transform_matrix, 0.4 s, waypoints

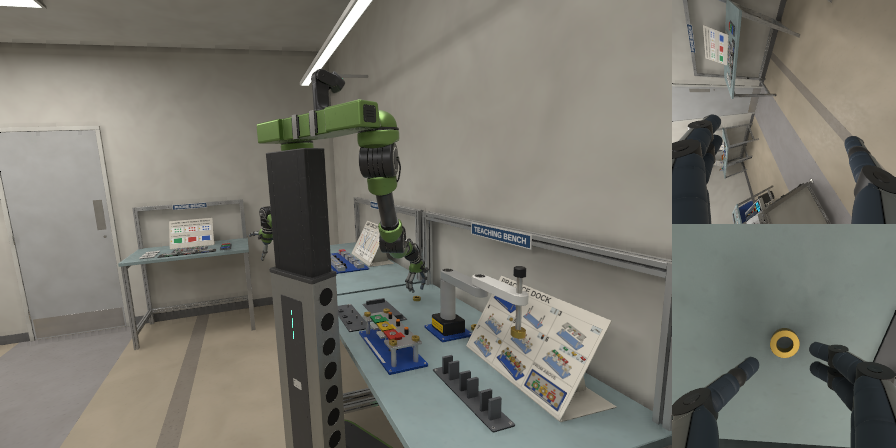R 613 -25 884, -4 1 -100, -97 26 4, 53, tips 0 -35 145, 12 35 147, -12 35 147. L 93 632 1133, 3 81 -58, -2 -58 -82, 126, tips 0 75 145, 12 -74 147, -12 -74 147. Base. Camera -887 -970 1522, 69 70 -16, 70 -71 -6
right matrix: -0.258 -0.965 -0.041 0.613 -0.966 0.258 0.010 -0.025 0.001 0.042 -0.999 0.884; gripper: 0.053; thumb: 0.000 -0.035 0.145; index: 0.012 0.035 0.147; middle: -0.012 0.035 0.147
left matrix: 0.999 -0.023 0.028 0.093 -0.036 -0.579 0.815 0.632 -0.002 -0.815 -0.579 1.133; gripper: 0.126; thumb: 0.000 0.075 0.145; index: 0.012 -0.074 0.147; middle: -0.012 -0.074 0.147
base: 0.000 0.000 0.000

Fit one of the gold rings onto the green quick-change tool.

right matrix: -0.267 -0.963 -0.032 0.610 -0.964 0.267 0.011 -0.028 -0.002 0.034 -0.999 0.841; gripper: 0.054; thumb: 0.000 -0.036 0.145; index: 0.012 0.036 0.147; middle: -0.012 0.036 0.147
left matrix: 0.999 -0.023 0.028 0.094 -0.036 -0.578 0.815 0.632 -0.003 -0.816 -0.579 1.133
